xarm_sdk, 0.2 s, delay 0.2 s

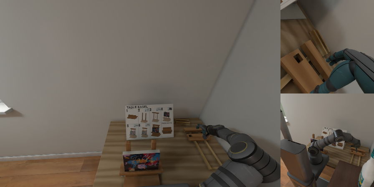R 481 -371 98, 7 -16 -98, 100 5 6, 76, tips 13 -5 105, 18 83 105, 3 84 106. Base. Camera 29 153 782, 84 -5 -53, -5 -100 0
arm.set_servo_cartesian([480.8, -370.7, 98.3, 176.6, 9.5, 92.2])
arm.set_gripper_position(799)
arm.move_thumb(12.6, -4.9, 104.8)
arm.move_index(18.0, 83.2, 105.3)
arm.move_middle(3.4, 83.8, 105.6)
base.move(0.0, 0.0, 0.0)

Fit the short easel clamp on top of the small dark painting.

arm.set_servo_cartesian([483.3, -383.6, 65.0, 176.6, 10.1, 89.8])
arm.set_gripper_position(800)
arm.move_thumb(12.7, -4.9, 104.9)
arm.move_middle(3.4, 84.0, 105.6)
base.move(-0.1, 0.0, 0.0)
